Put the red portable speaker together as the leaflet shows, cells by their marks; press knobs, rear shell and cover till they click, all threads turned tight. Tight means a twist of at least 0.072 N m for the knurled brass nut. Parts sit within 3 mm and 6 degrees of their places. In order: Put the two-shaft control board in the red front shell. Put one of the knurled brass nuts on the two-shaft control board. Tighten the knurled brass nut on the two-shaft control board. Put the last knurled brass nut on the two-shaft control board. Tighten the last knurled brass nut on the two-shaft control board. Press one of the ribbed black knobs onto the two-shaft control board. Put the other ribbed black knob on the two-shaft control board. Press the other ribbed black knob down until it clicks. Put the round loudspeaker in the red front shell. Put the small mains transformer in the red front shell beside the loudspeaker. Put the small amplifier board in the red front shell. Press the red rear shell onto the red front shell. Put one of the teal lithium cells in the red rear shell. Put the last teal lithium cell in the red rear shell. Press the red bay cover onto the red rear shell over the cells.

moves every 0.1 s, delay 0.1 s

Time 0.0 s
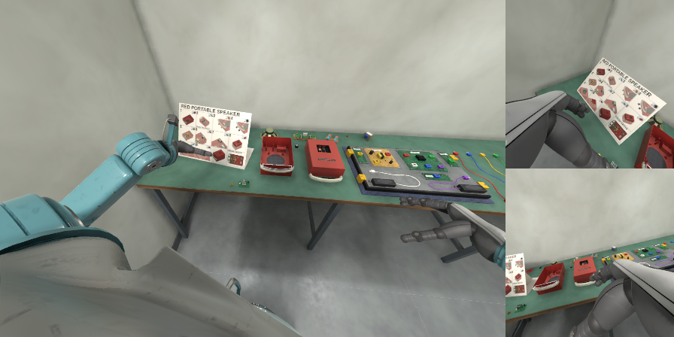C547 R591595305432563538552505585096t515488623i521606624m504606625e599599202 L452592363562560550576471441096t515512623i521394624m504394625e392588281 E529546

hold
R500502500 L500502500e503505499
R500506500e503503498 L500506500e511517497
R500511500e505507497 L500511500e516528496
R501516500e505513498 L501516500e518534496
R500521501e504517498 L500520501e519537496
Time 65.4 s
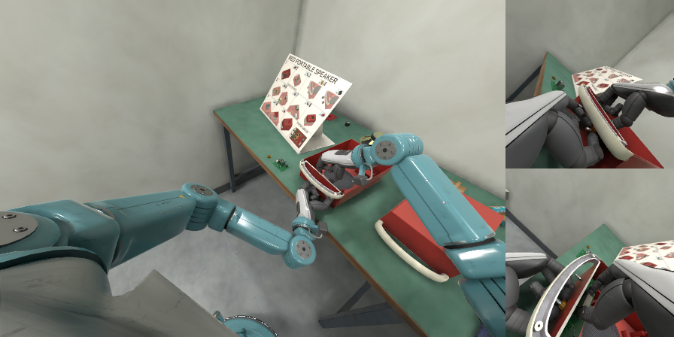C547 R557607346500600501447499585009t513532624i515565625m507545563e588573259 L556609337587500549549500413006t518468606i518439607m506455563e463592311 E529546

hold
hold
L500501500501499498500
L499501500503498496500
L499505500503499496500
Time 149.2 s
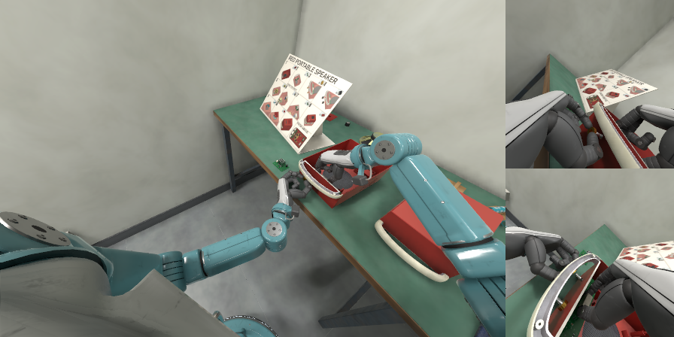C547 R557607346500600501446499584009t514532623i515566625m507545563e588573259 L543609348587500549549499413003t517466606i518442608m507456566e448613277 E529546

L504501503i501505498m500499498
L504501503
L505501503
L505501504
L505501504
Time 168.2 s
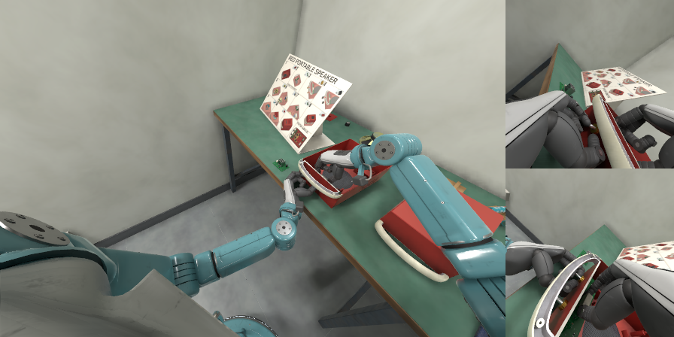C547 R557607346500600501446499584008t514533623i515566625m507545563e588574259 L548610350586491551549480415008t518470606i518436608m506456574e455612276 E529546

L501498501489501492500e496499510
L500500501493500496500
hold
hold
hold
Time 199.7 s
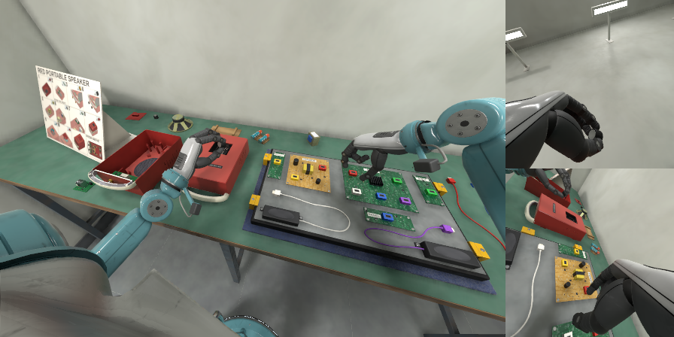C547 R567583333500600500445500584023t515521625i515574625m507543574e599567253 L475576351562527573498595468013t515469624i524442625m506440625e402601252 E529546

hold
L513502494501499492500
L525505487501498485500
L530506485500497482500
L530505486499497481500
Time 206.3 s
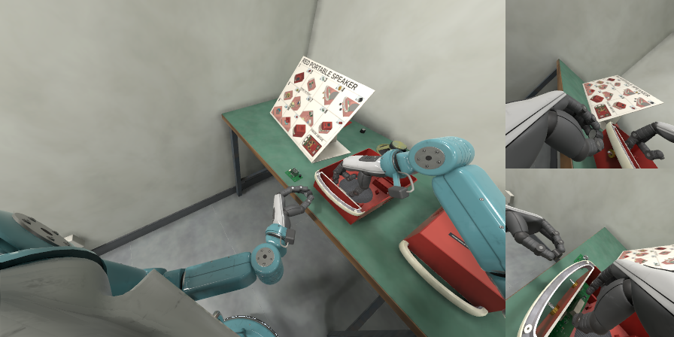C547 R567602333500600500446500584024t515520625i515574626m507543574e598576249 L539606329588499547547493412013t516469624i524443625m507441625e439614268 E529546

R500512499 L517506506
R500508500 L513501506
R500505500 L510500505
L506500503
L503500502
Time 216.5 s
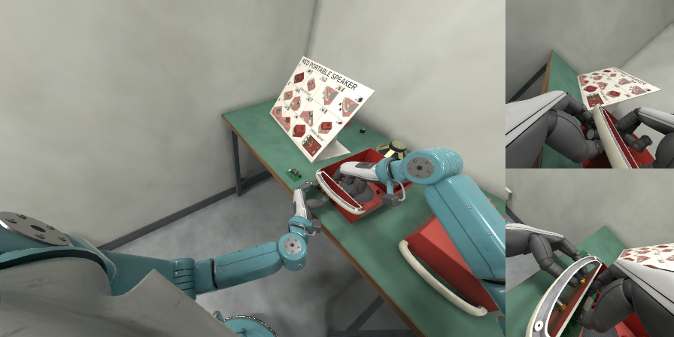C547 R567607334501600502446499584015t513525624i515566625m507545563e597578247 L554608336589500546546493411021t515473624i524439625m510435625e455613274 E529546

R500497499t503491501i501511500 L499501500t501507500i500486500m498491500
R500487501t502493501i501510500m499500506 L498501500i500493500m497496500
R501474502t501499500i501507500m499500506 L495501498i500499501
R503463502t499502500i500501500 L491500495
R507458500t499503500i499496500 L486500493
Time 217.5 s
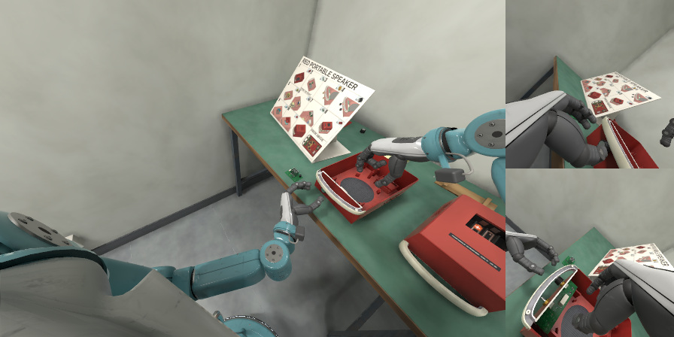C547 R576583327501600501454500589025t515520624i515574625m506544574e604569247 L542603329589500546546493411039t515480624i524426626m507427625e444614269 E529546

R534499459500514500500 L497460499e503499511
R534500459499514500500 L499461500e506497521
R534501459499514500500 L500469500e507497518
R534500459499514500500 L500479500
R534500458499514500500 L500488500
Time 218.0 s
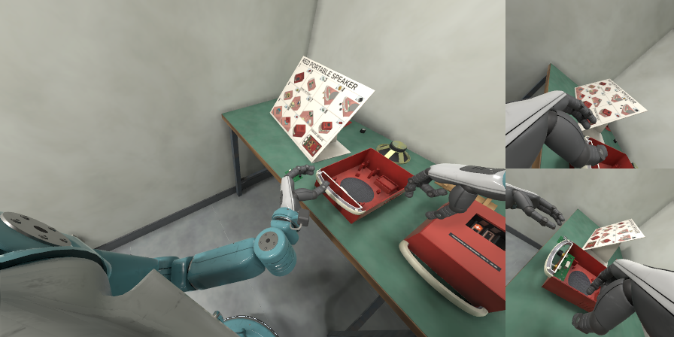C547 R596582302501600500481500598024t515520624i515574625m506544574e617571220 L541584329589500546546493411039t515480624i524426626m507427625e445613275 E529546

R534500458499514500500
R534500459500514500500
R535500459500514499500
R533500460499513499500
R530500463499513500500
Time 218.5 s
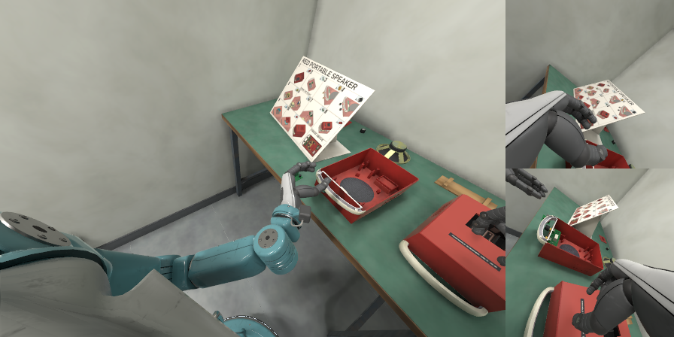C547 R614582280502600500507500600024t515520624i515574625m506544574e621564192 L541583329589500546546493411039t515480624i524426626m507427625e446613275 E529546

R524500471499510500500
R516500480499506500500e499474471
R509500489500504500500e499481483
hold
hold
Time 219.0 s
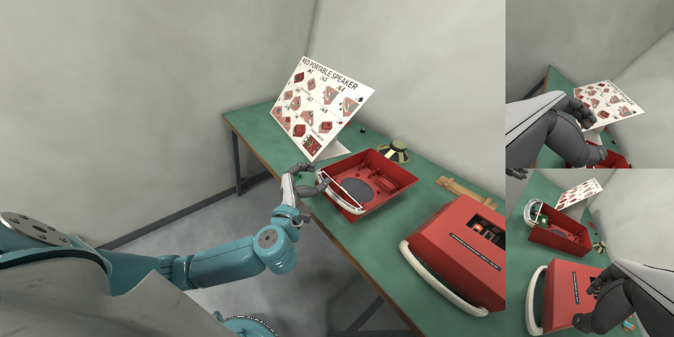C547 R622581271502600499519501598024t515520624i515574625m506544574e620553178 L541583329589500546546493411039t515480624i524426626m507427625e446613275 E529546

hold
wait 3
L500499499
hold
L500499499
hold
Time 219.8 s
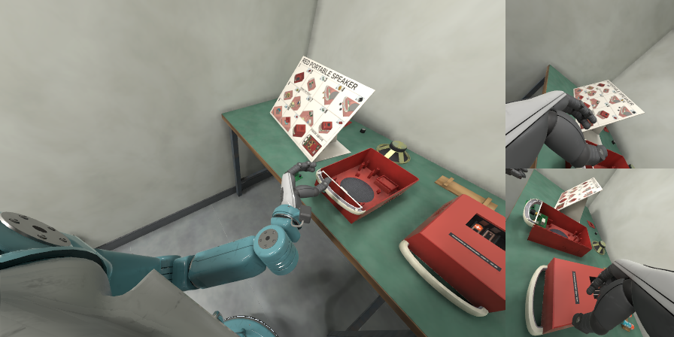C547 R622581271502600499519501598024t515520624i515574625m506544574e620553178 L541582328589500546546493411039t515480624i524426626m507427625e446613275 E529546

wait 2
B503502500
B510507500
B517513500
B525519500
B531524500
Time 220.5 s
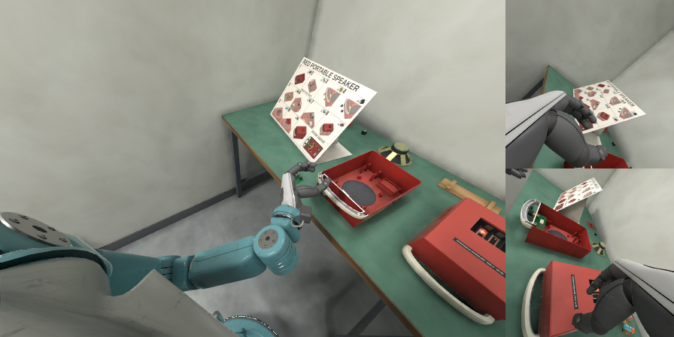C547 R622581271502600499519500598024t515520624i515574625m506544574e620553180 L541582328589500546546493411039t515480624i524426626m507427625e446613277 E529546

B537529499
B542532499
B546535500
B550538500
B552540500
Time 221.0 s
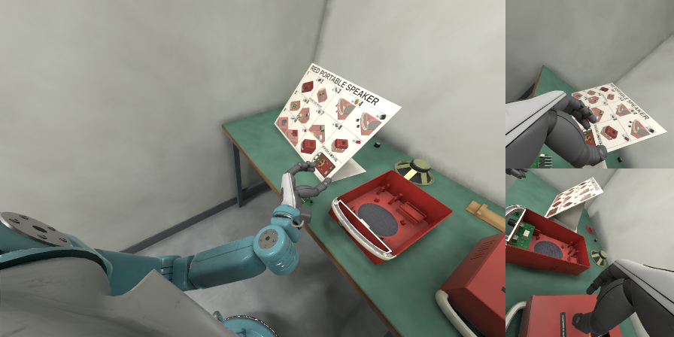C547 R622581271502600499519500598024t515520624i515574625m506544574e620553182 L541582328589500546546493411039t515480624i524426626m507427625e446613279 E529546

B554542500
B554542500
B553541499
B551539499
L500500499 B549538500
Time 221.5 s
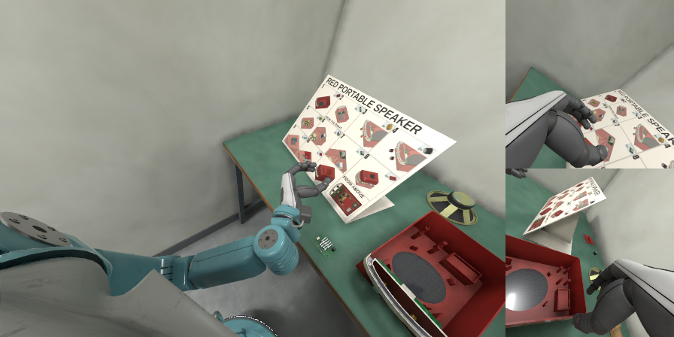C547 R622581271502600499519501598024t515520624i515574625m506544574e620553178 L541582328589500546546493411039t515480624i524426626m507427625e446613275 E529546

B546535500
B541531500
B535527500
B529523500
R500500499 B523518500
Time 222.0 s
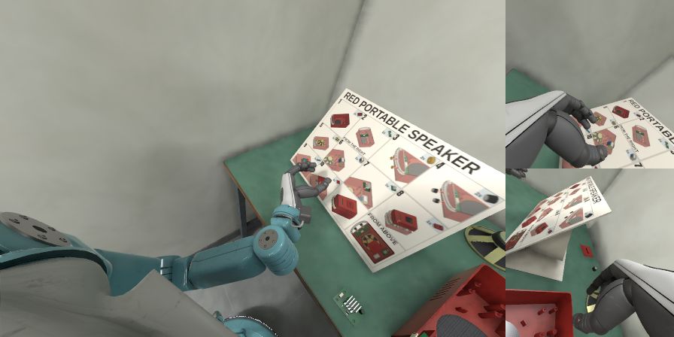C547 R622581271502600499519501598024t515520624i515574625m506544574e620553178 L541582328589500546546493411039t515480624i524426626m507427625e446613275 E529546

B517512500
B509507500
hold
hold
hold
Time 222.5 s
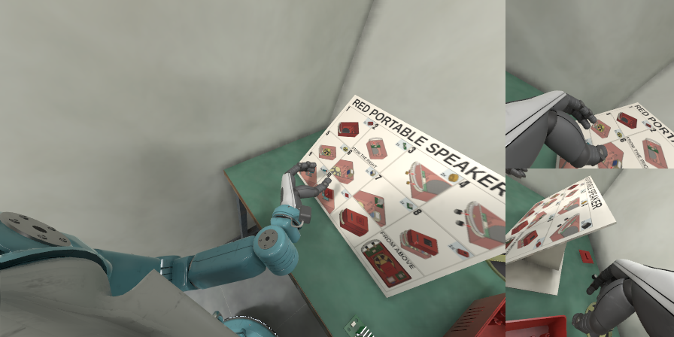C547 R622581271502600499519501598024t515520624i515574625m506544574e621553178 L541582328589500546546493411039t515480624i524426626m507427625e446613275 E529546

hold
hold
hold
hold
Rt500497500i501503501m500500503
Rt499488501i502513502m499500518
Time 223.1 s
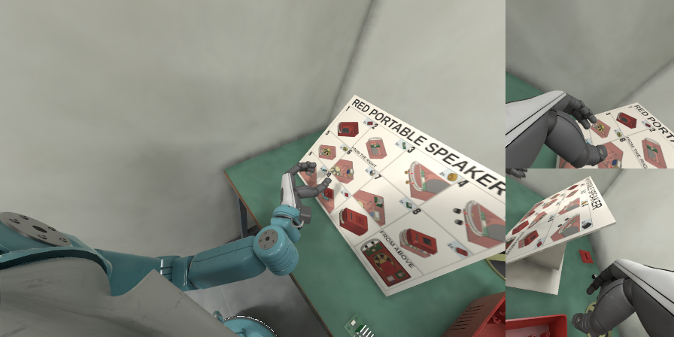C547 R622581271502600499519501598024t515520624i515574625m506544574e620553178 L541582328589500546546493411039t515480624i524426626m507427625e446613275 E529546

Rt500477501i505524501m499519541
Rt500472499i507526498m499550546
Rt500479497i506518497m501560532
Ri504509498m501542511
Rm501522500
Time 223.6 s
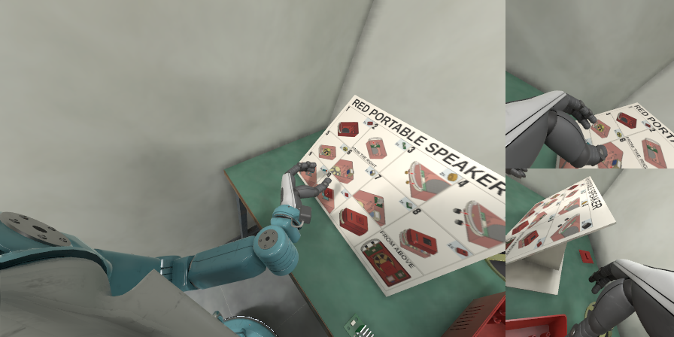C547 R622581271502600499519501598093t515490624i522604625m505593626e620553178 L541582328589500546546493411039t515480624i524426626m507427625e446613275 E529546

hold
hold
hold
hold
R501500501t500502501m500498500
R505501503t500512501i500494501m500493500
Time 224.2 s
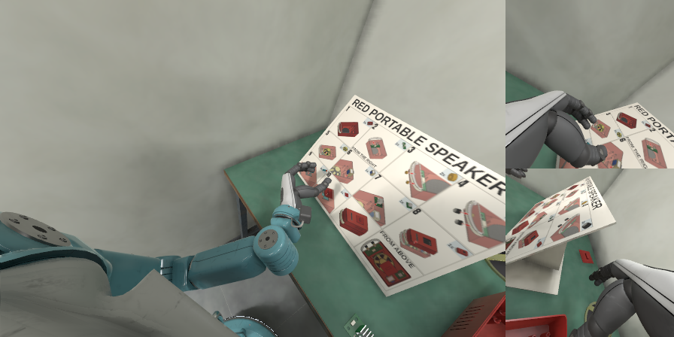C547 R622581271502600499519501598096t515488623i523606624m506606625e620553178 L541582328589500546546493411039t515480624i524426626m507427625e446613275 E529546

R512503507500501500500t500517501i500489501m501487500
R524506514500502500500i500486501m501487501
R535508522500503500500t500512500i500488500m500487500
R541510528500503500500t500513500i500489500m500488500
R541512532500503500500t500513501i500489500m500488500
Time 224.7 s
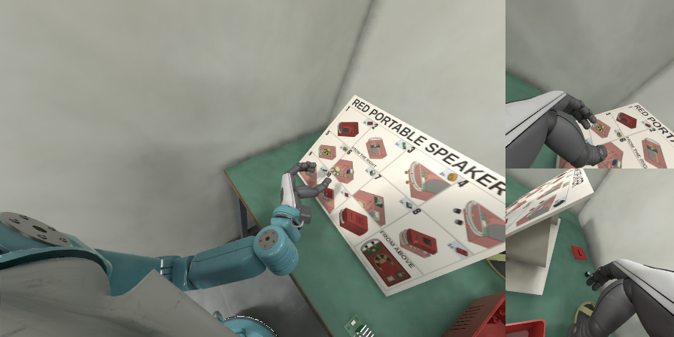C547 R636585280501600499522501598064t515509624i523588626m506587625e621562190 L541582328589500546546493411039t515480624i524426626m507427625e446613275 E529546

R537515536501503500500t500505500i501489500m500488500
R531516540501503500500t500503500i501495500m500495500
R521517545500503499500t500502500i500495500m500496500
R511516550500504499500t500499500i500499500m500499500
R501515553501504499500t501509499i499494499m500494499
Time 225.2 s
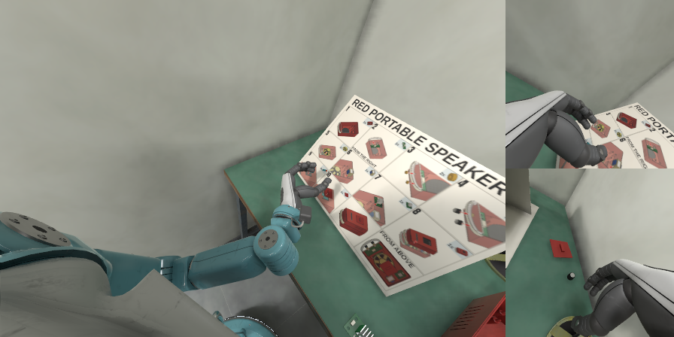C547 R649592300500600499527501596046t515517624i524578626m506577625e620567211 L541582328589500546546493411039t515480624i524426626m507427625e446613275 E529546

R496514553501504499500t500501500i500498500m500499500
R494515546501503499500t501509499i500495499m500496499
R495517537501502500500t500498500i500501500m500502500
R497521523501502500500i500501500
R499521512m500502501
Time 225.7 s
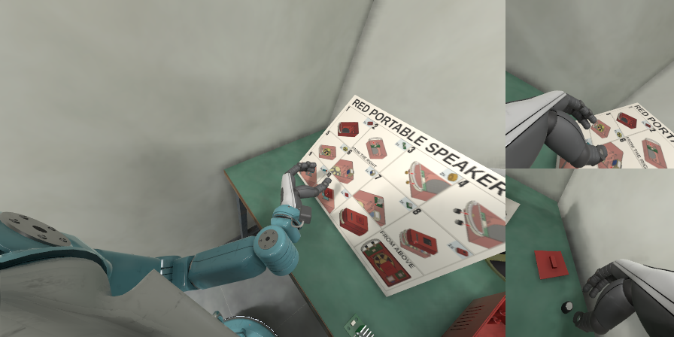C547 R647601323499600499531501595038t515522624i524574625m506574625e613566235 L541582328589500546546493411039t515480624i524426626m507427625e446613275 E529546

R500518503
R500512501
hold
R500501500
hold
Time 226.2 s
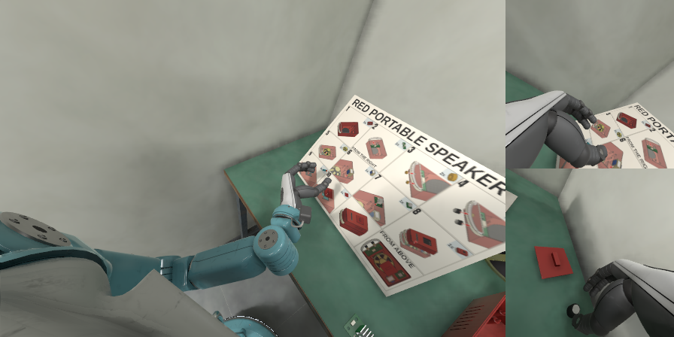C547 R647607325500600500532500595042t515519624i524575625m506575625e610568238 L541582328589500546546493411039t515480624i524426626m507427625e446613275 E529546

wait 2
R500503500
R500506500
R499510499
R499514499
R500515499
